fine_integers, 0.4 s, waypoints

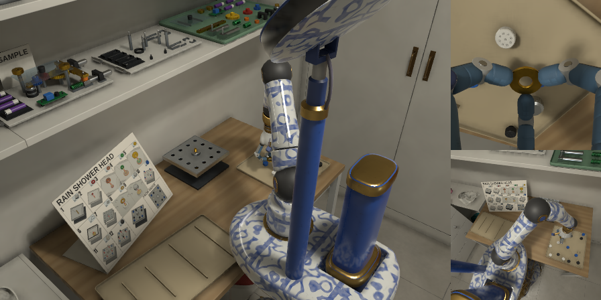R 362 -329 64, -1 0 -100, 100 -1 -1, 28, tips 0 -23 132, 19 11 132, -18 11 133. Base. Camera -408 829 1118, 53 -61 -59, -76 -65 -2
36218,-32900,6352,-22263,-22131,89,2787,0,-2257,13232,1912,1094,13243,-1833,1067,13253,0,0,0

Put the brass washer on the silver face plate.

47402,-24511,10277,-21938,-22430,-53,1294,0,-2141,13139,1636,895,13139,-1553,937,13117,-4,0,1
